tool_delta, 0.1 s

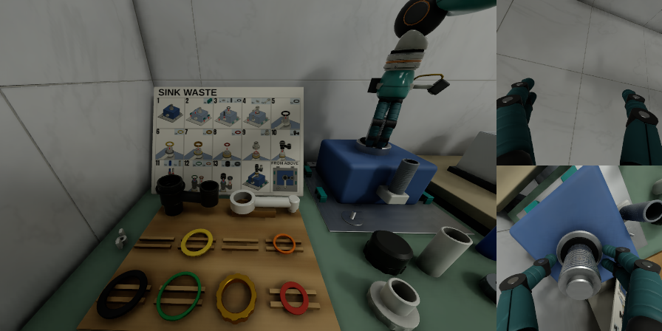R 325 137 408, 1 100 0, -53 0 -85, 68, tips 0 -43 146, 12 42 146, -12 42 147. L -145 -622 118, -77 10 63, 20 97 10, 126, tips 0 75 145, 12 -74 147, -12 -74 147. Base. Head -27 29. Camera 280, 0 48 88, 100 0 0

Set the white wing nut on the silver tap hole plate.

R500500498500500500501t500500499i500501500m500501500 L500500500 B500500500
